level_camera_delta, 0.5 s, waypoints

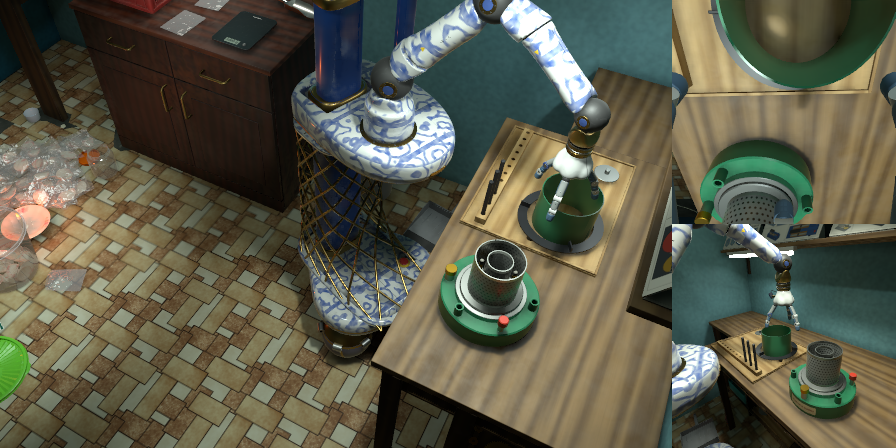R 554 1138 1055, 0 100 0, 49 -1 -87, 142, tips 0 -82 147, 71 41 147, -71 41 147. Base. Camera 1340, 0 76 65, 100 0 0

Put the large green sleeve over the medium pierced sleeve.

R565541571501500500500t500501500i499499500m500500500
